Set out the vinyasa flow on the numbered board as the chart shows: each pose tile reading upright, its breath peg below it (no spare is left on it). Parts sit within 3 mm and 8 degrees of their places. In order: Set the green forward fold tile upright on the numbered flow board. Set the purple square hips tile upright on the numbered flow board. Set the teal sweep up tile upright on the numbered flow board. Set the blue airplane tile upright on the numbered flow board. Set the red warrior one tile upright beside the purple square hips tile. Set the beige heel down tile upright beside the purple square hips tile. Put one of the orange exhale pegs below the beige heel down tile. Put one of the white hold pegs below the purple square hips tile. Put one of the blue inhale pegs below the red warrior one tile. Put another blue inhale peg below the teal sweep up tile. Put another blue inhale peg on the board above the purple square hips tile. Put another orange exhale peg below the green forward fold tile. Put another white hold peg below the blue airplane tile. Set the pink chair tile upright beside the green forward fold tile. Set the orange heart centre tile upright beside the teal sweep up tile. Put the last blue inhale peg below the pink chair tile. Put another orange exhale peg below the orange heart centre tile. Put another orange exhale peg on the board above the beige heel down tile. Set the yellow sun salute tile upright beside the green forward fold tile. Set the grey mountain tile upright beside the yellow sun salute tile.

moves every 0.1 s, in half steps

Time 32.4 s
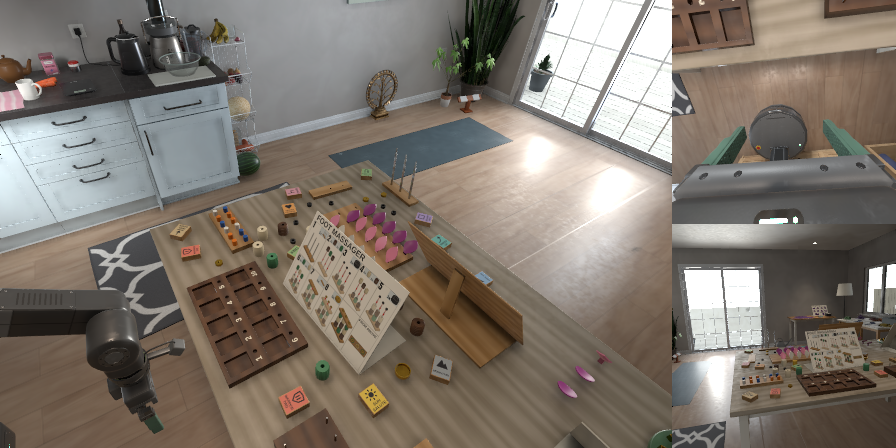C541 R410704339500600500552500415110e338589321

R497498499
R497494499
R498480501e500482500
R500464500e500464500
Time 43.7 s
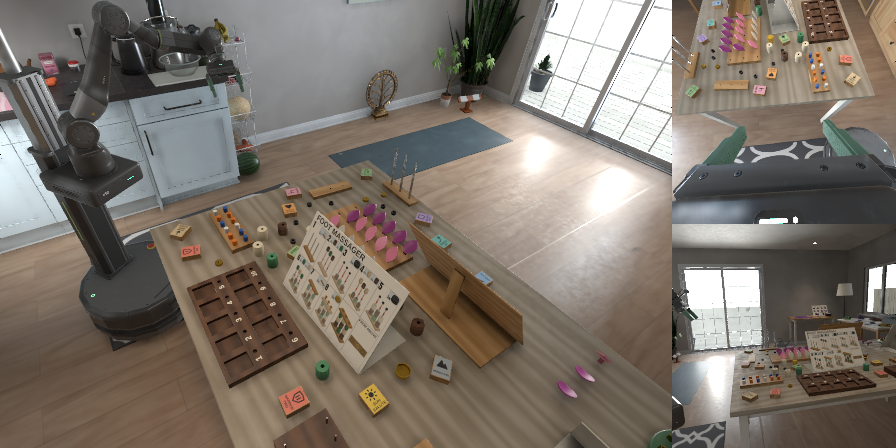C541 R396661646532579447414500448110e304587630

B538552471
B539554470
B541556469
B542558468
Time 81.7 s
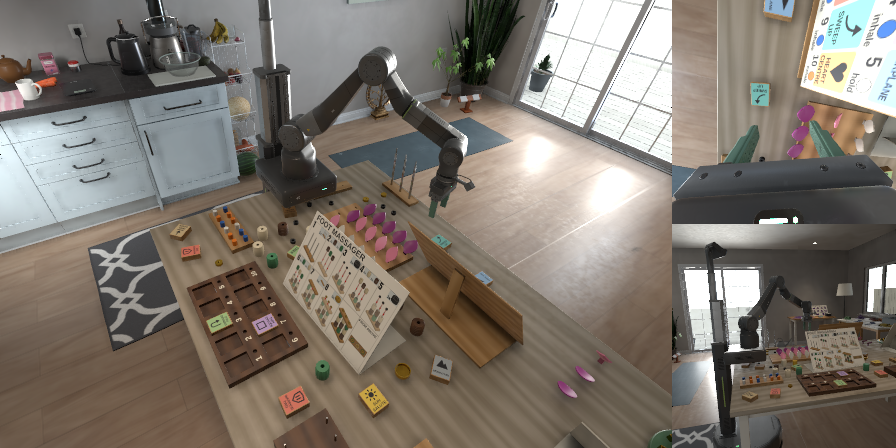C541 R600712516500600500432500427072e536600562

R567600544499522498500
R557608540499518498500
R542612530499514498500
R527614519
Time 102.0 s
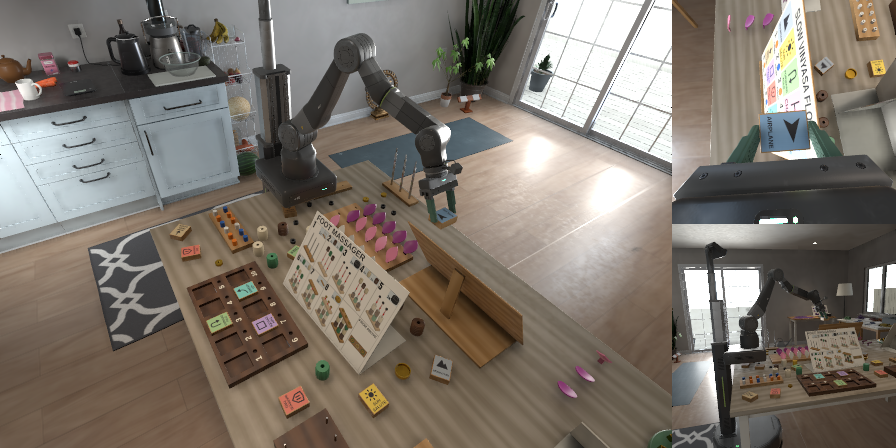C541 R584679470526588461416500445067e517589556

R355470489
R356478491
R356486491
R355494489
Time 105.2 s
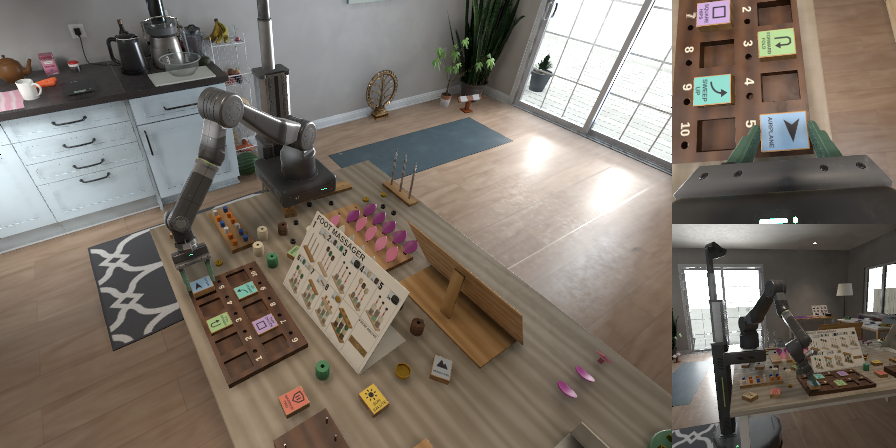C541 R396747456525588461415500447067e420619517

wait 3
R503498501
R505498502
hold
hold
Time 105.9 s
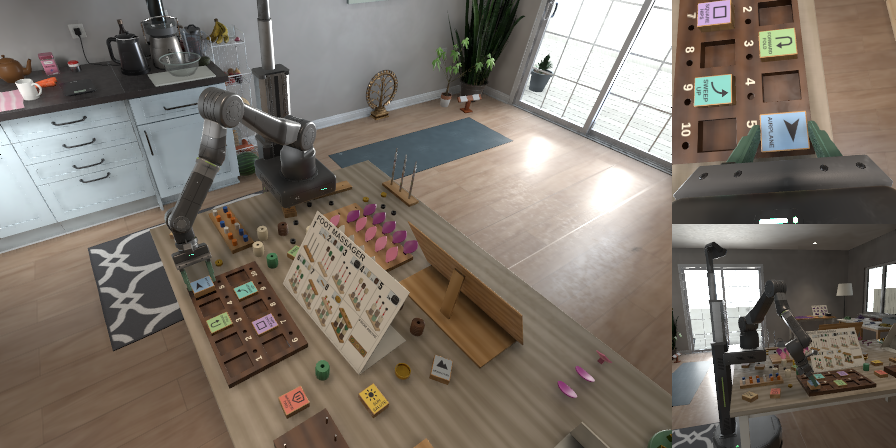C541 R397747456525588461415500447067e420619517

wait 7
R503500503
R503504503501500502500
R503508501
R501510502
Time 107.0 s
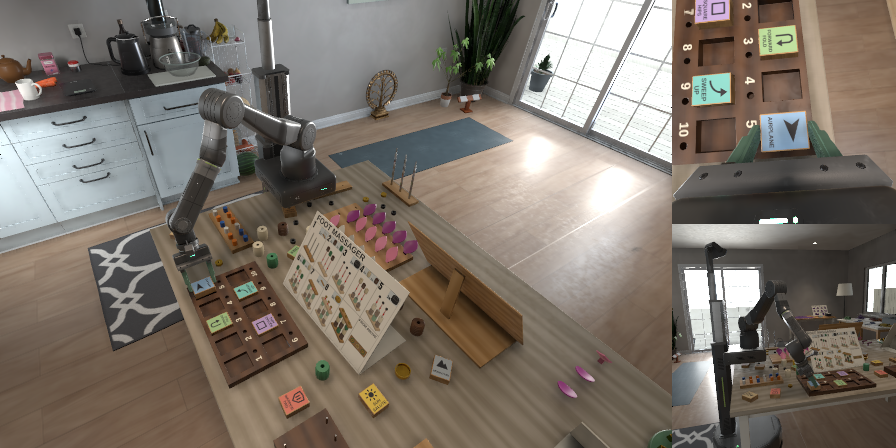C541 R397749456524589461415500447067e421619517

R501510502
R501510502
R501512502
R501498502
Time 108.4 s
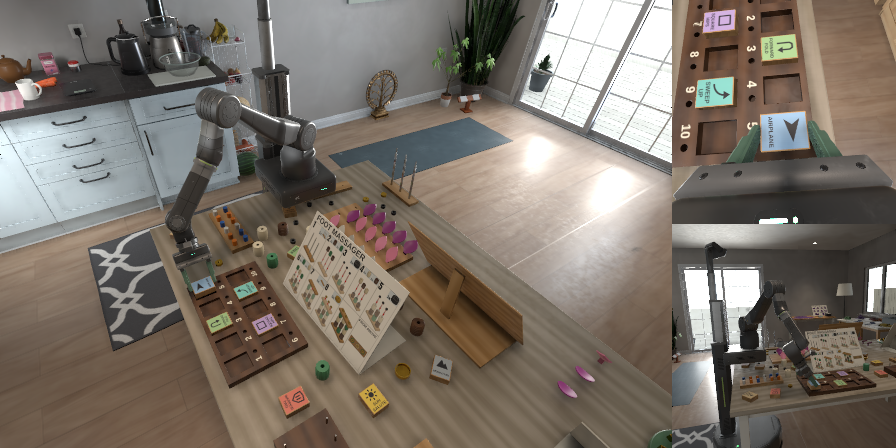C541 R397748456529584454415500447067e418619518

R499498503494500496500
hold
hold
hold
R500502500
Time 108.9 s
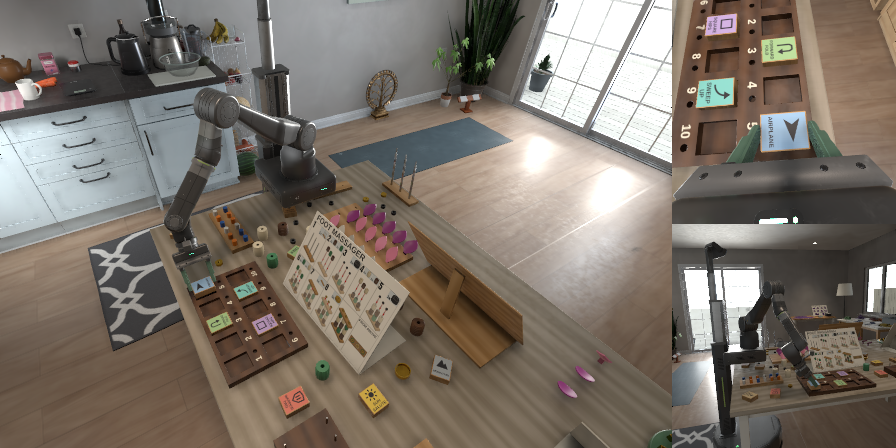C541 R397748456530583453415500447067e417620519

R502506499
R503510501
R501510502
R501510502
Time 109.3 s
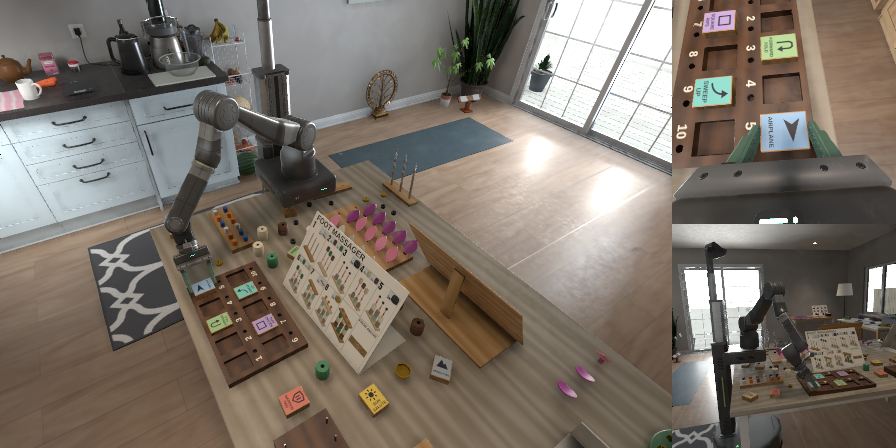C541 R397750456530583453415500447067e416621518

R501510502
R501510502
R501510502
R501510502
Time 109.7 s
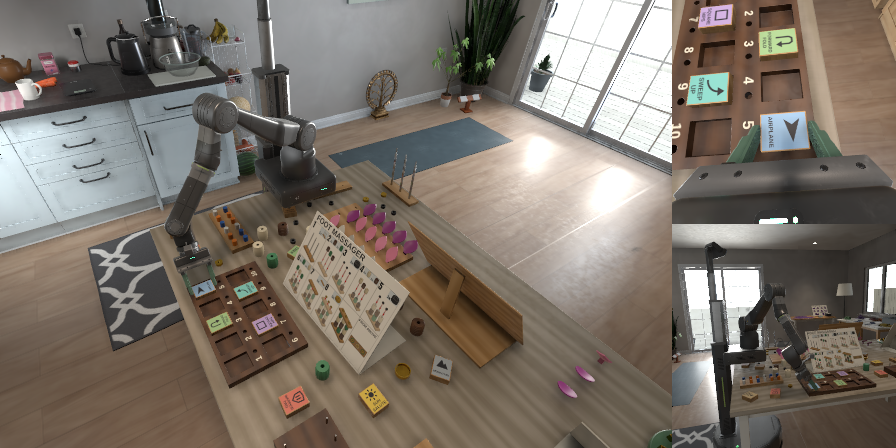C541 R397753456530583453415500447067e415623517

hold
R501498502
hold
hold
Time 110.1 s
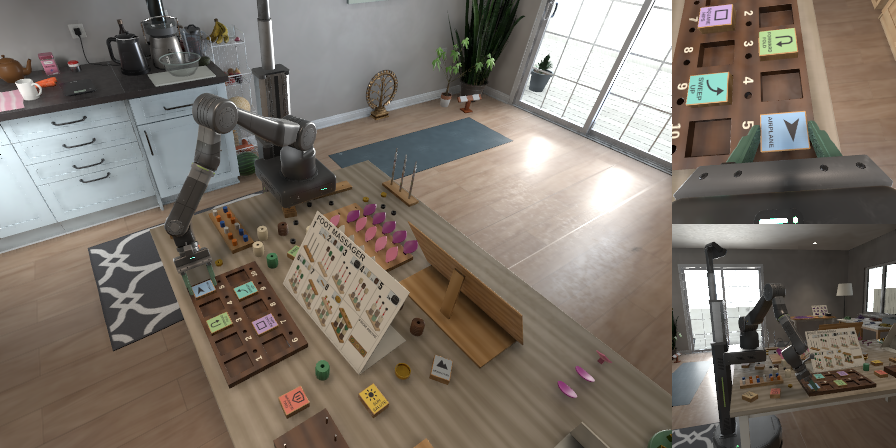C541 R397753456530583453415500447067e415623517

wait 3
R503500501500500500510
R503500501500500500508
hold
hold
R501498502
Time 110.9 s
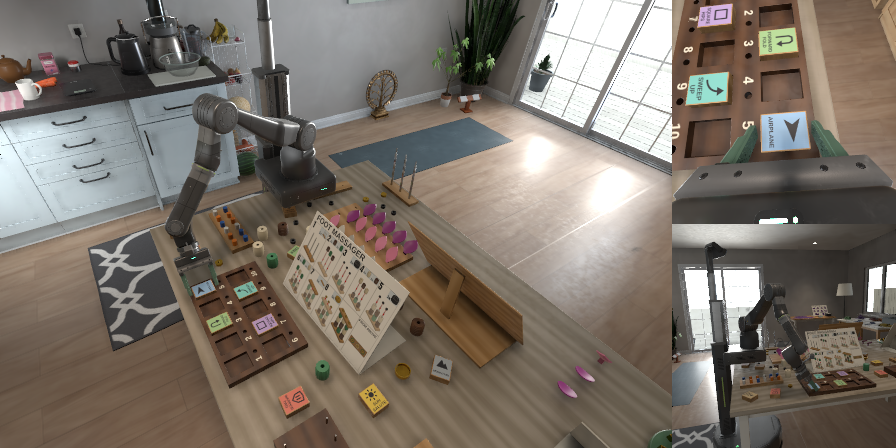C541 R397753455530583453415500447077e415623517

R501486502
R501468502
R494448513
R488436529501496502497
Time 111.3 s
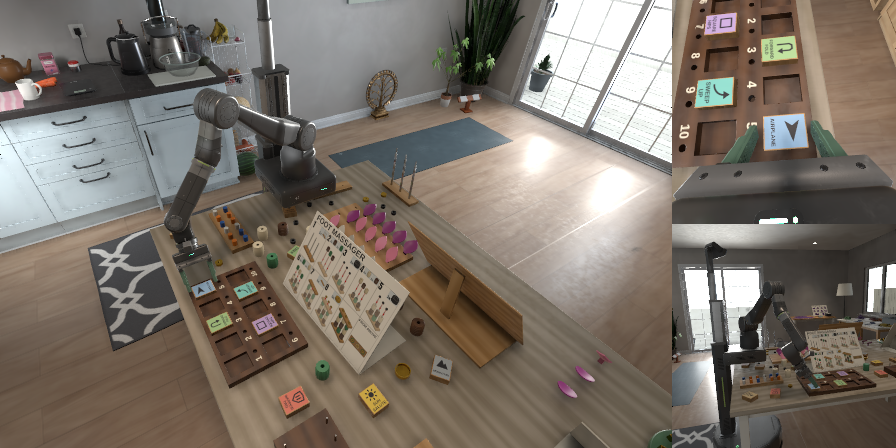C541 R397747456530583453415500447075e417619520

R477442550507480506500
R472462565515458511500
R467480574518444517500
R467490574519438520500
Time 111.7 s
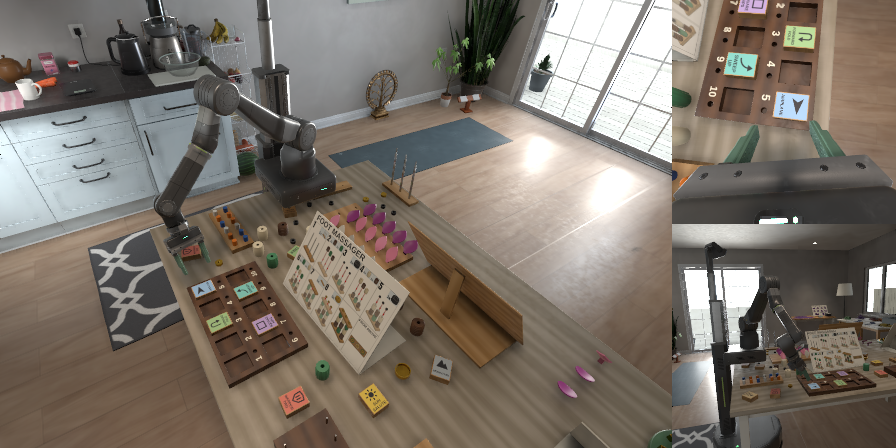C541 R391738469533589468432499427072e416612525

R467496574516436524500
R466500572514436524500
R464502571510436526500
R463504569509436527500
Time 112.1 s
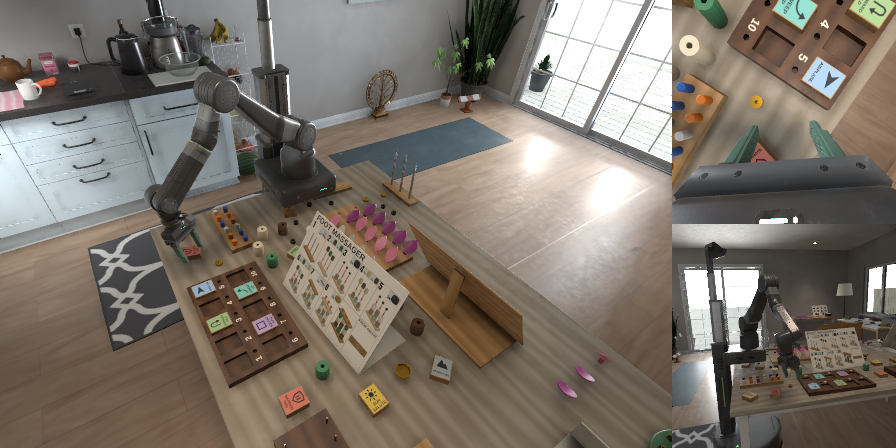C541 R383738484526596492473499404072e416611527

R462508567505436528500
R462512565500436528500
R463522563498440527500
R466534559496446523500
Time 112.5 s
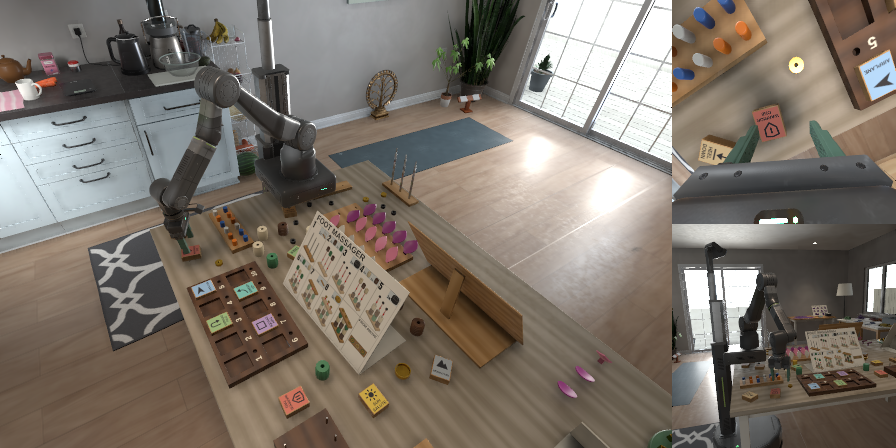C541 R375741498508600501519499402072e416608529

R476544542496464517500
R489548522
R497536508
R501522502500500500500
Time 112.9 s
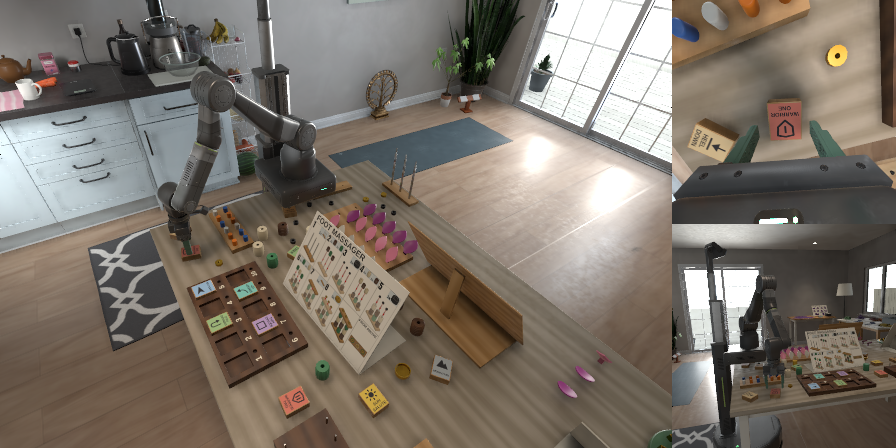C541 R371750503500600500534500406072e413612528

hold
R503502501
hold
hold
R504514500501506502494
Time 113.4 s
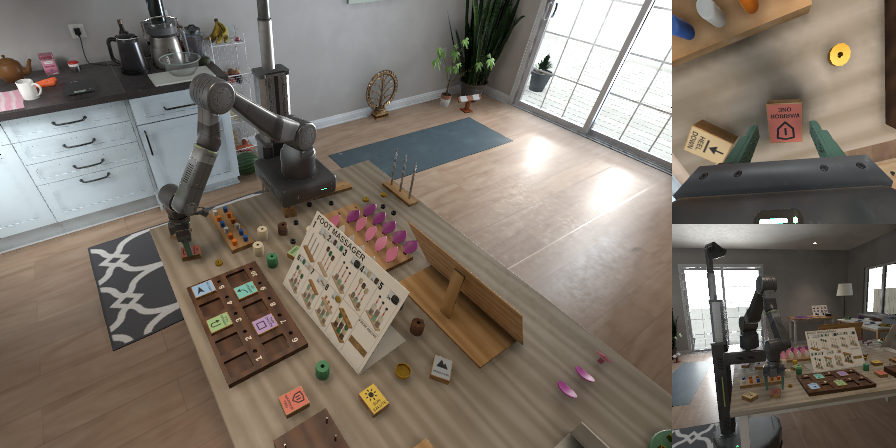C541 R371751503500600500535500406072e412613528

R506528500501510502500
R504530499
R502520499
R503510501
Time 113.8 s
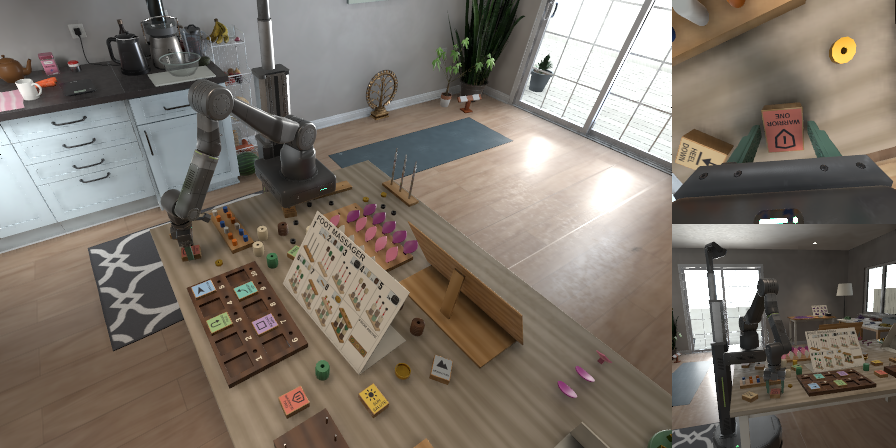C541 R372757503500600500530500405066e411617525

hold
hold
R500498500500500500476
hold
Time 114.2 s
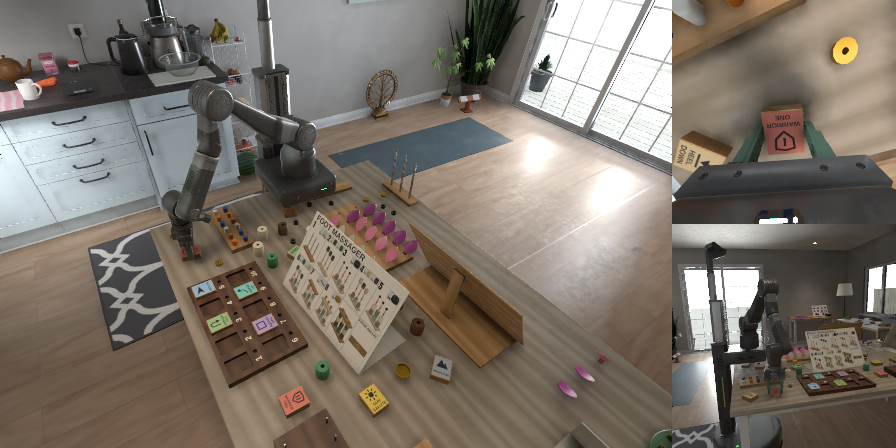C541 R372757503500600500531500405053e411617525

hold
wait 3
R501478502
R504456500
R515430490
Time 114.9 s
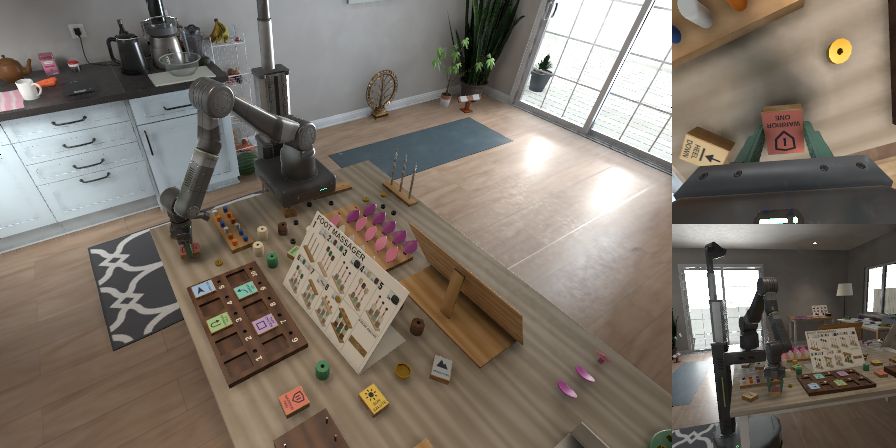C541 R372753503500600500530500405053e413614527

R533416474
R558422451500496500500
R580440431500492500500
R592460418500490500500
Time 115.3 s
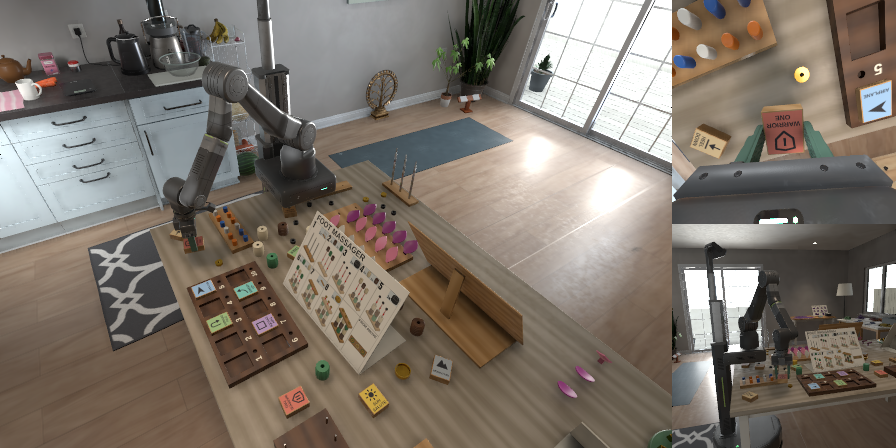C541 R383737493499600500533500406053e425604528

R596476412499488498500
R597488414499488498500
R597496415499488498500
R599498415500488500500
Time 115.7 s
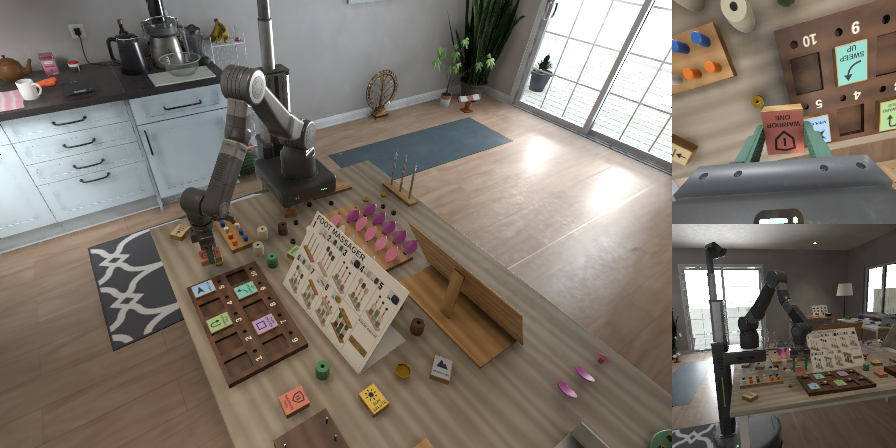C541 R404734474500600500541500409053e439604521

R599498413500488500500
R599500413499490498500
R597504415499490498500
R596510416498488501500
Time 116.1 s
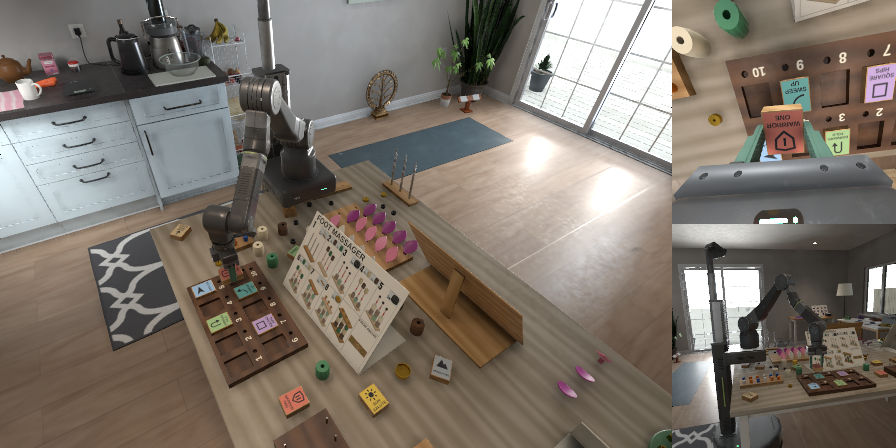C541 R425735455500600501548501413053e452609513

R593518419498490501500
R578532432497494499500
R556544452
R529546475
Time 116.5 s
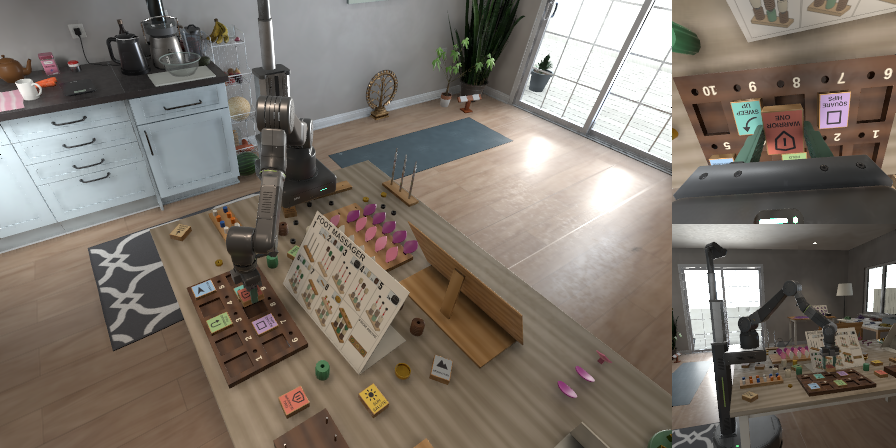C541 R441742440500600500553500415053e462619504

R510540494500498500500
R501524502
R499512503500500500500
hold
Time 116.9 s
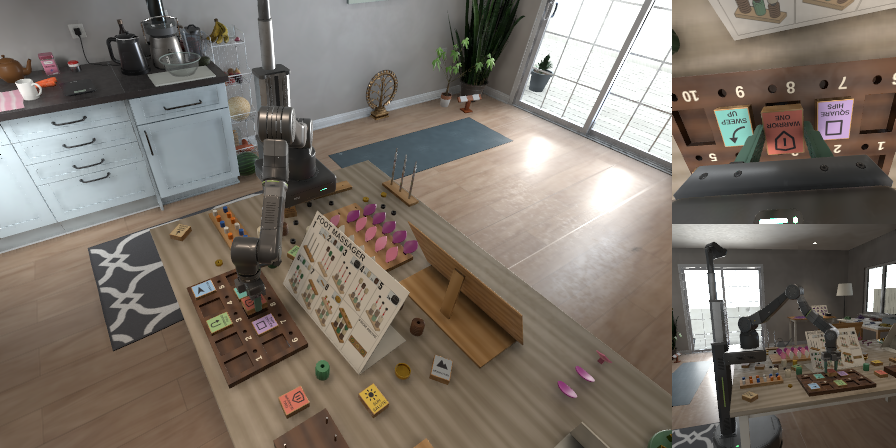C541 R443748439500600500554500416053e463623501

hold
hold
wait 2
R500498504
hold
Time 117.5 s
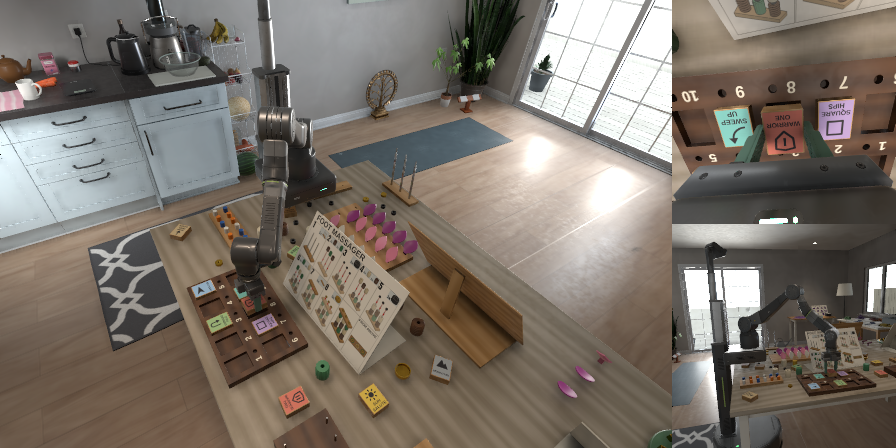C541 R443748439500600500553500415053e462623501

hold
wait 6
R501500502
R502504499
R502508499
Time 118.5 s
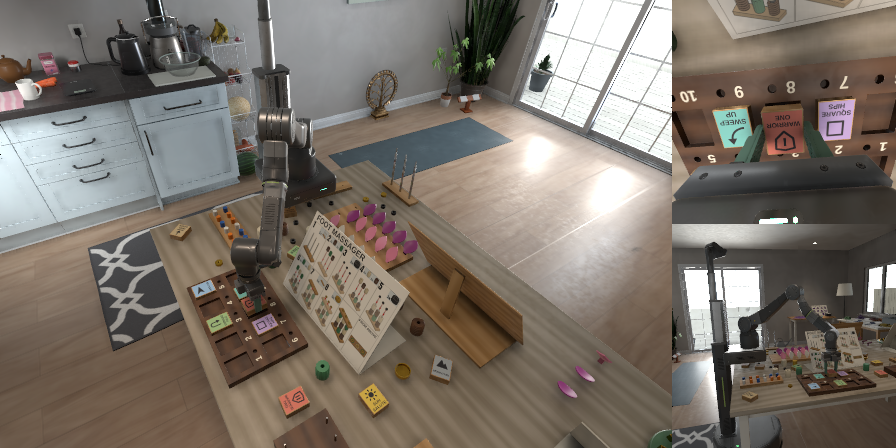C541 R443749439500600500553500415053e462624501

R503508501
R501510502
R501510502
R499510503
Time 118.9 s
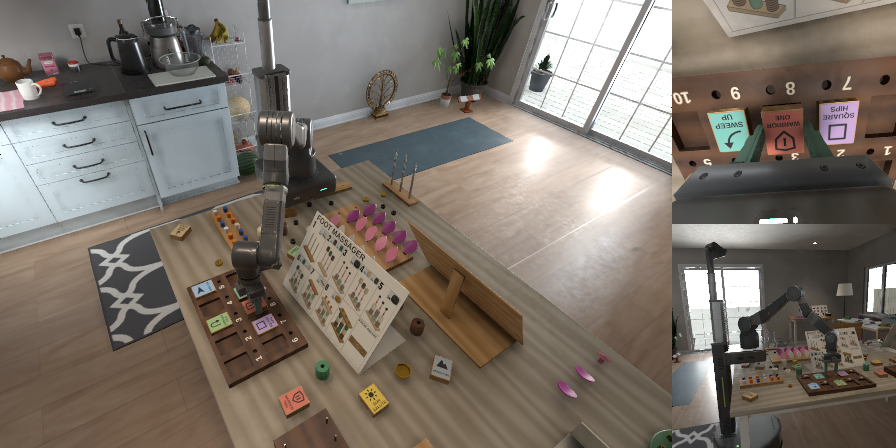C541 R443752439500600500553500415053e463626500

R501508502
R501508502
R501508502
R500510504
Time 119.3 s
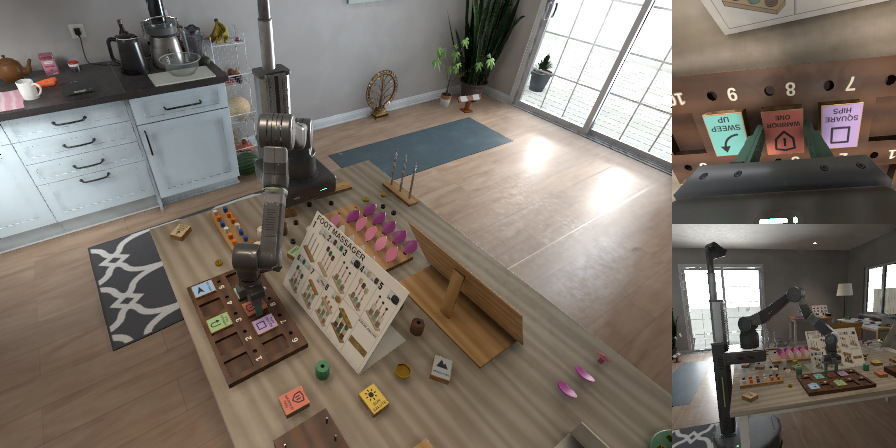C541 R443754439500600500553500415053e462627499

R500510504
R501508502
R501498502
hold
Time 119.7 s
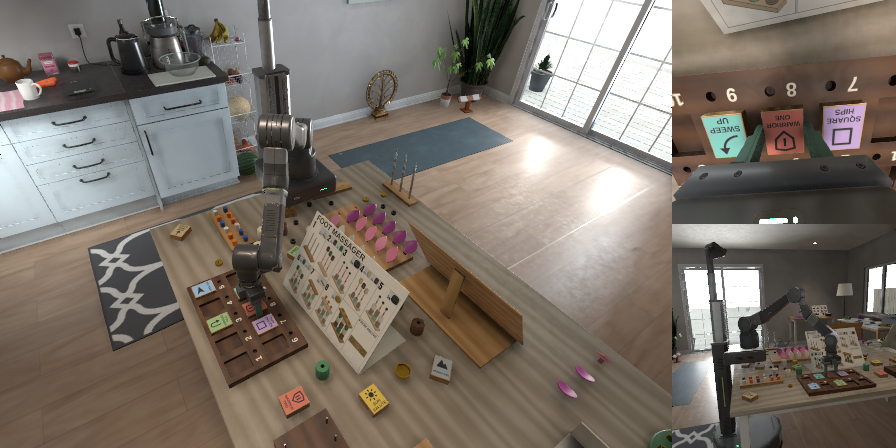C541 R443755439500600500553500415053e462628499

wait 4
R501498502500500500510
R501498502500500500508
hold
hold
hold
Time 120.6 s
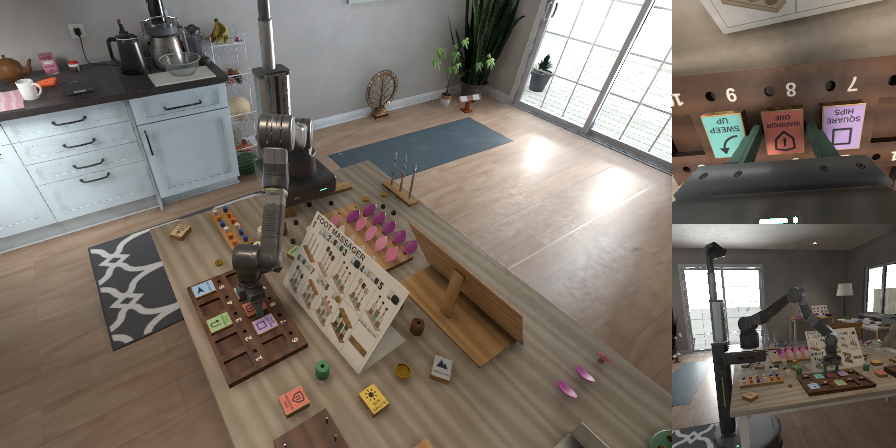C541 R443755439500600500553500415063e462628499

hold
R501492502
R501478502
R497460508
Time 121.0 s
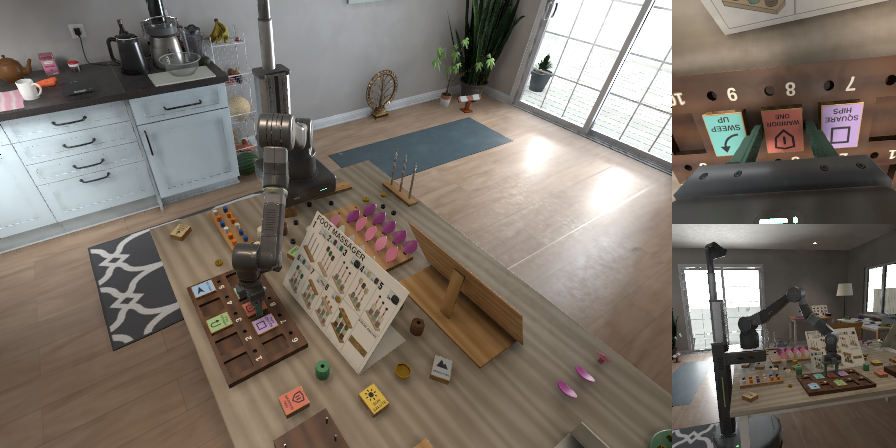C541 R443753439500600500553500415061e462627499

R485442521
R466436538498502501525
R439444563498508501500
R420460586500514500500
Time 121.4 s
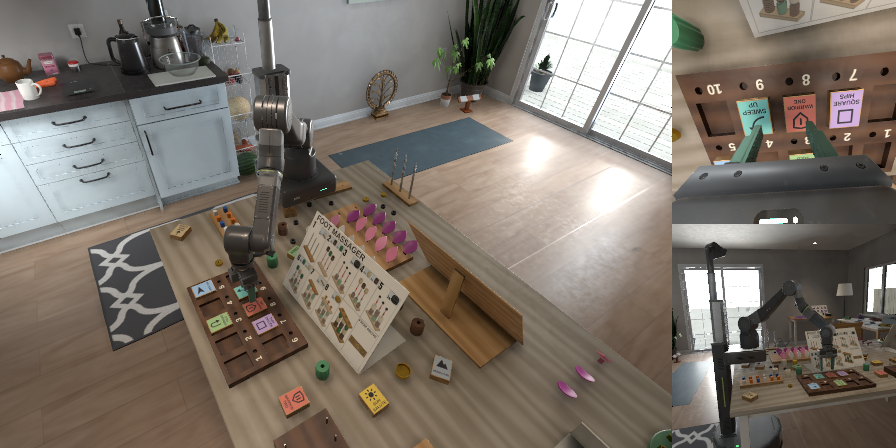C541 R435741446500600499551500414061e458615507

R412476596502522499500
R412486596500528500500
R410494597500530500500
R410496599500530500500
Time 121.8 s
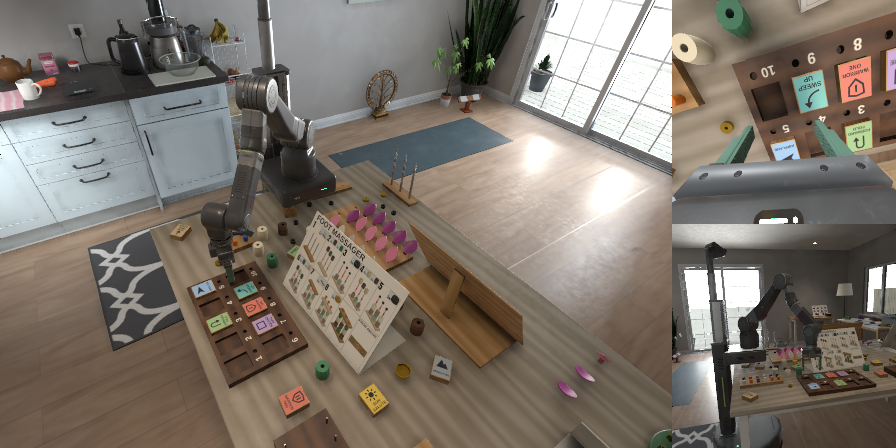C541 R416738467500600499534499406086e446606516

R410498599500530500500
R410498599501530502500
R408498598503530501500
R410500597503530501500
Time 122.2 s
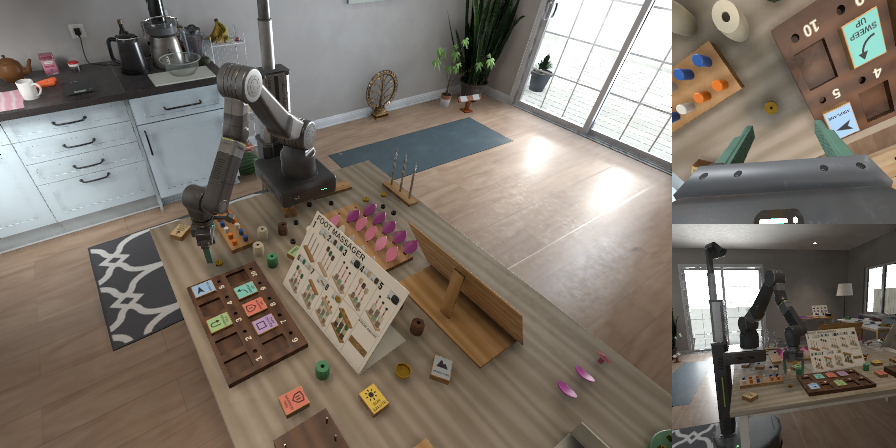C541 R396738487500600500512500401086e433603525

R410500597500530500500
R410498599500530500500
R410500597501530502500
R410504597501528502500
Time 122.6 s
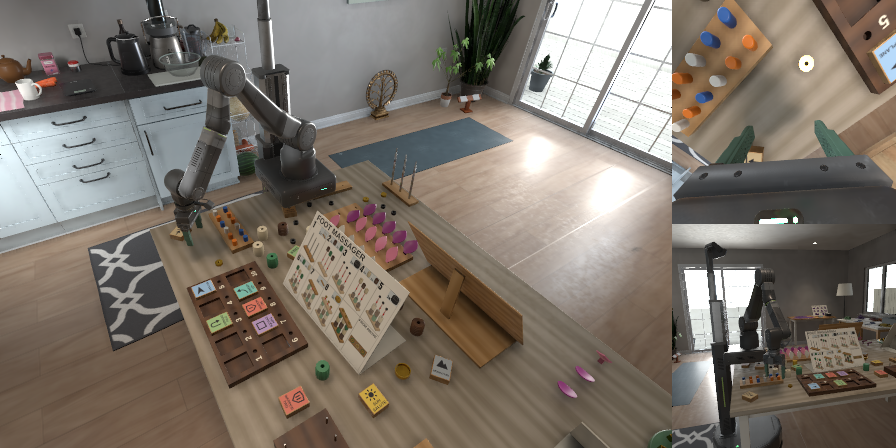C541 R377738508500600499490500401086e419601535

R412508596501528502500
R414516593500526500500
R423530583500518500500
R438540566503510501500
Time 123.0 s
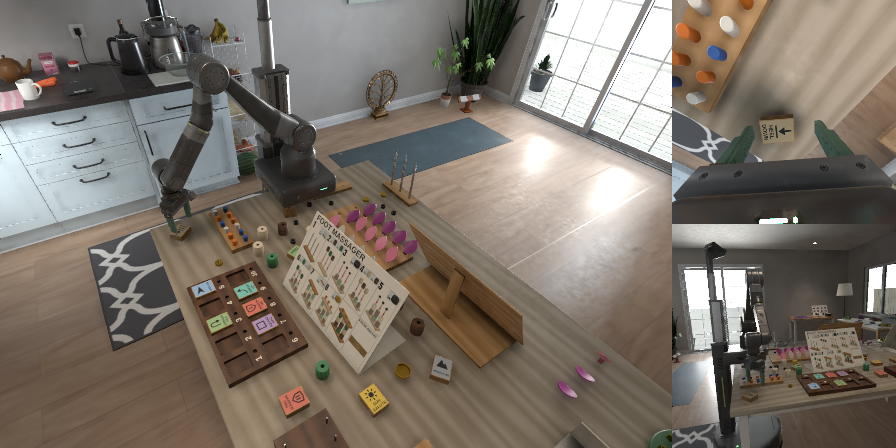C541 R358742528501600499472499404086e405605545

R466544538
R488540513
R501528502
R504514499
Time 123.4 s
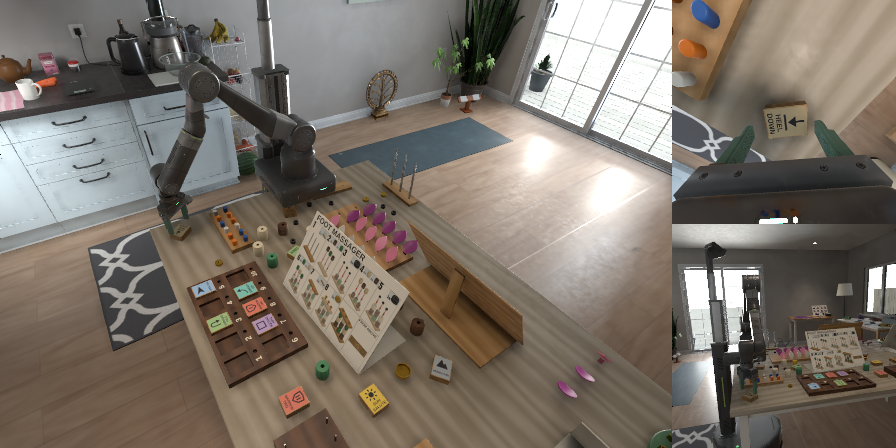C541 R353750533500600500471500404086e398611545

hold
hold
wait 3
R504500499
hold
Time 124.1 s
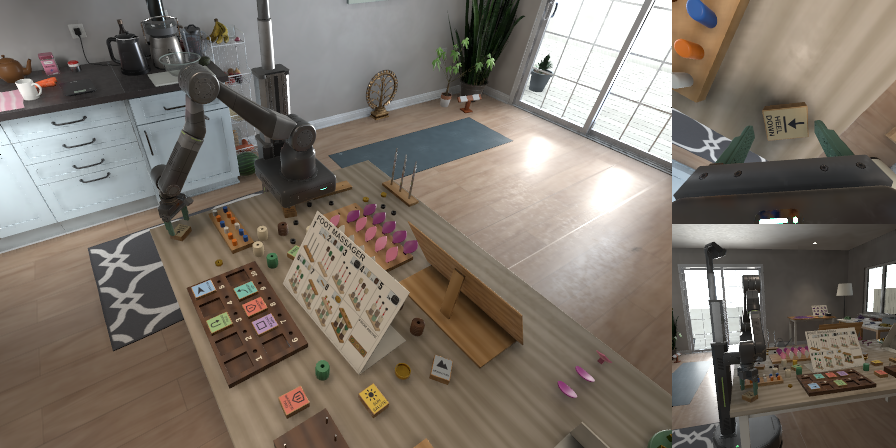C541 R354751532500600500471500404086e398612544

hold
hold
R501514497498498501494
R500528494498496501500
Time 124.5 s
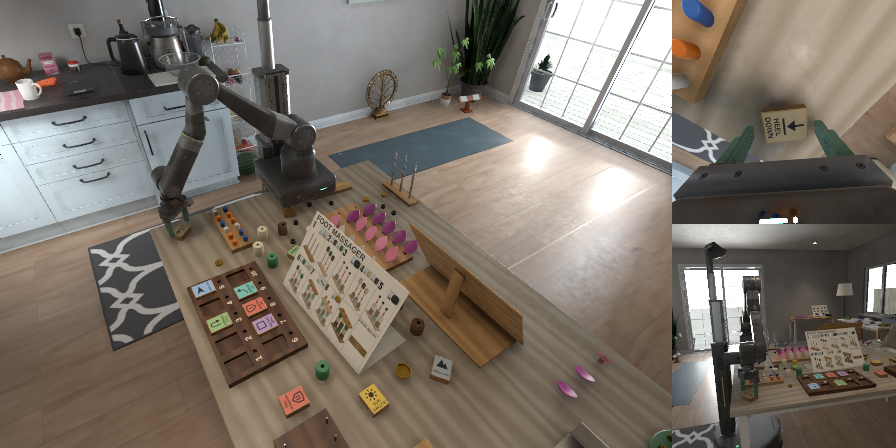C541 R354753532500600500471500404086e398613544

R500530496
R501522497
R502510499
hold
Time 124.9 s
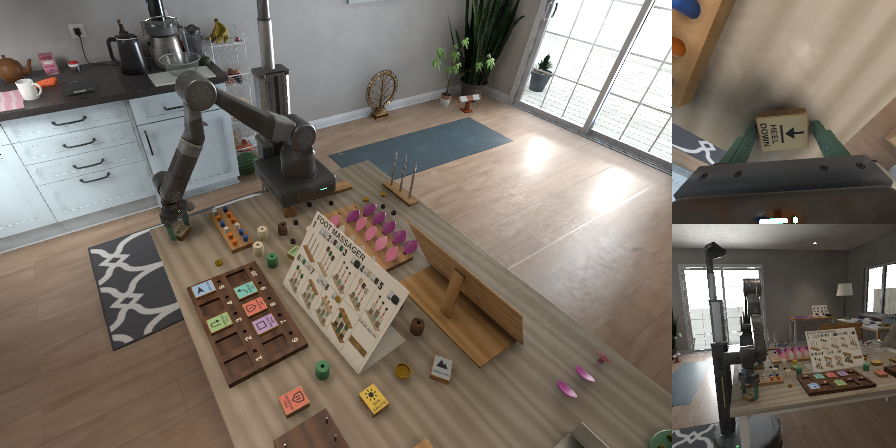C541 R354757531500600500472500404080e396616542

hold
R503498501500500500476
hold
hold
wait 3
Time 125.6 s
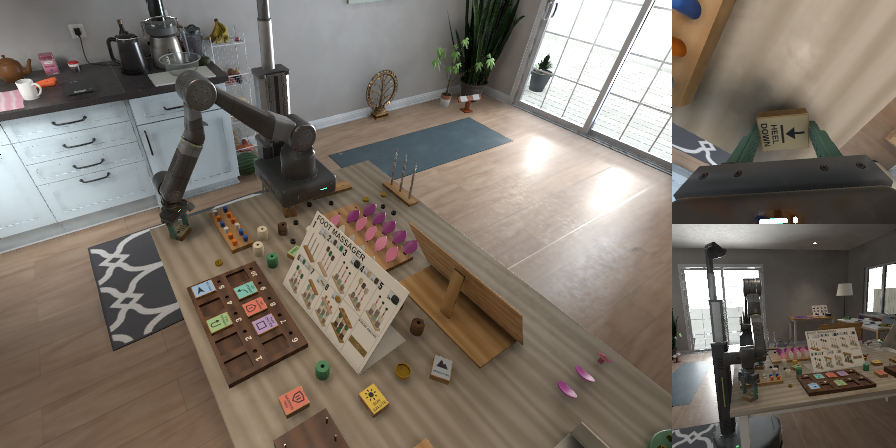C541 R354757531500600500472500404067e396616542

R502478499
R503456497
R514430486
R530416468
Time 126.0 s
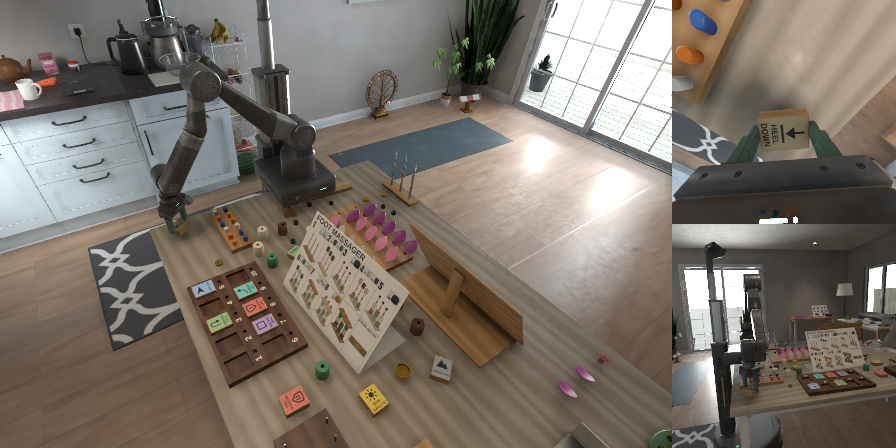C541 R355746529500600499472499404067e400610544

R552420442502504499500
R571438420502508499500
R583460406500514500500
R588478404500516500500
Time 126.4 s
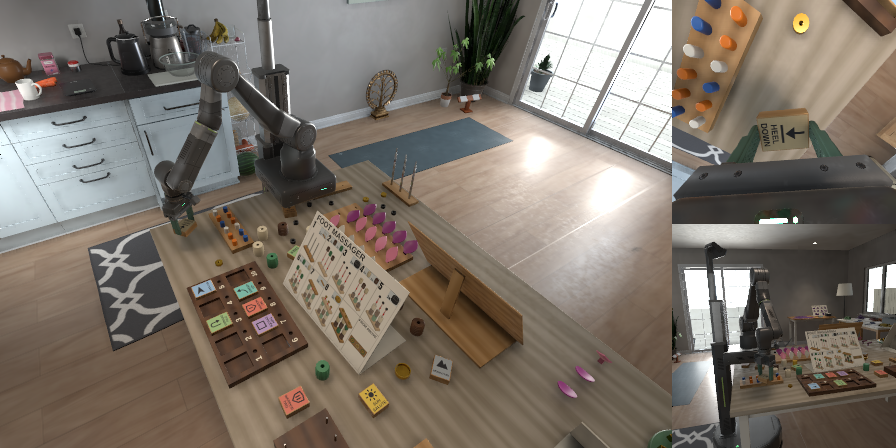C541 R370735512499600500465500406067e415601540

R588490402499518498500
R587496400499520498500
R588498402498520501500
R590498401498518501500
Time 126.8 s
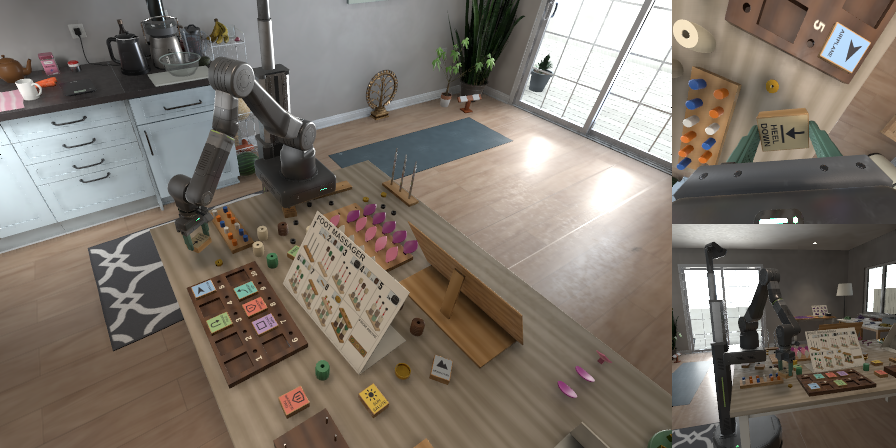C541 R389734491499600500452500412067e428601529

R588498402499518498500
R588498402499520498500
R588498402498520501500
R588498402498518501500
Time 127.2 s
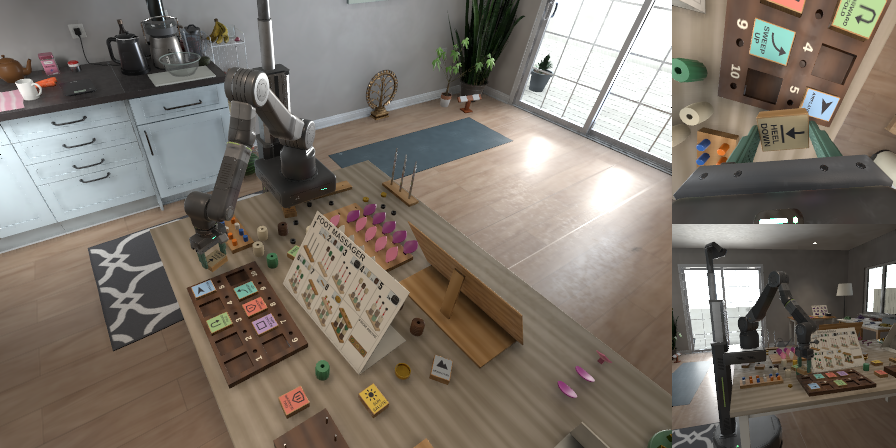C541 R408734469499600500440500420067e441604520

R586498403499518498500
R586500403499520498500
R588498402498520501500
R588498404498518501500
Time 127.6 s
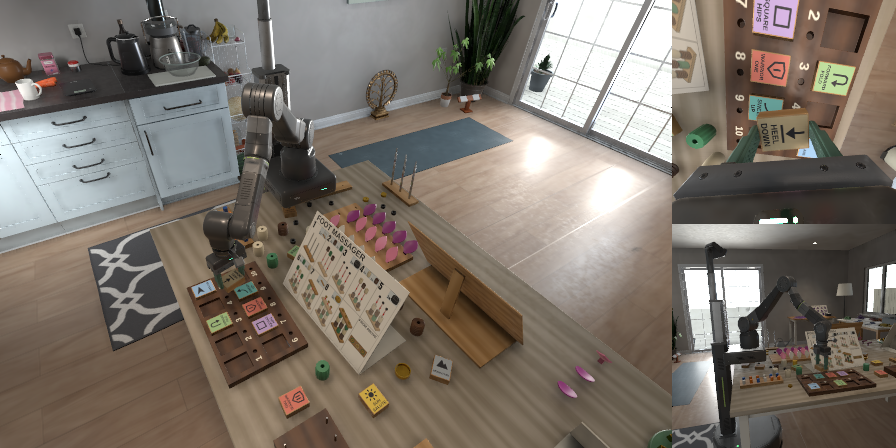C541 R427734447499600500429500429067e452611511

R588498404499518498500
R586498403499520498500
R586500403498520501500
R587502405498518501500
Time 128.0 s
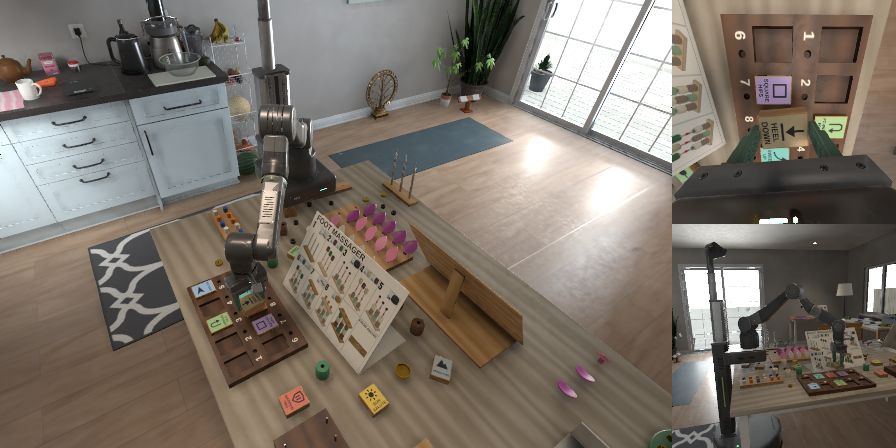C541 R445735426499600500420500440067e463622502

R587510405497514499500
R583518406499512498500
R568532423
R551544445498504501500
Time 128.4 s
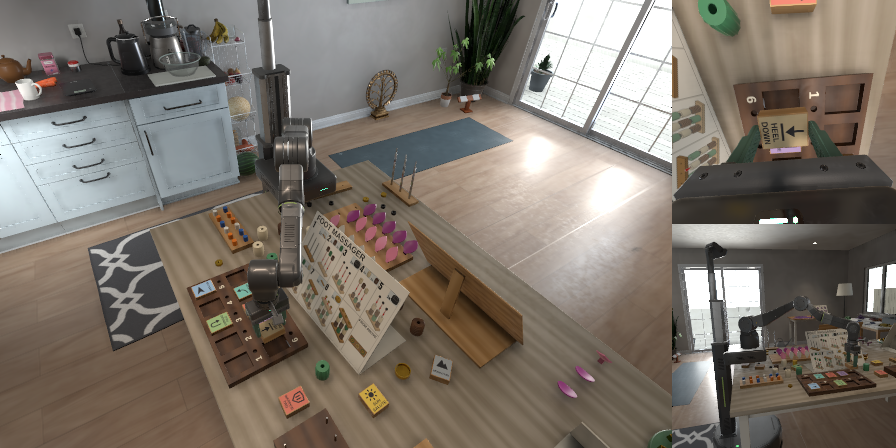C541 R461740408500600501416500446067e473642493

R527544472
R510538492
R500524500
R499514503
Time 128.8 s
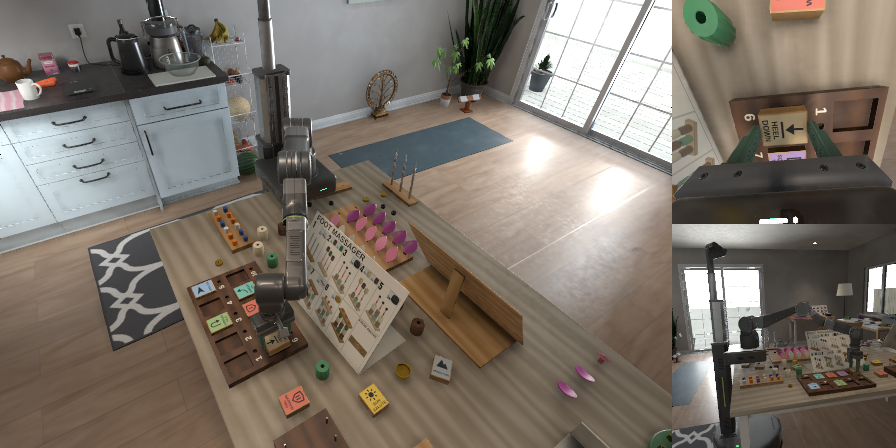C541 R464748405500600500415500447067e475652490

hold
hold
hold
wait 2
R498496505
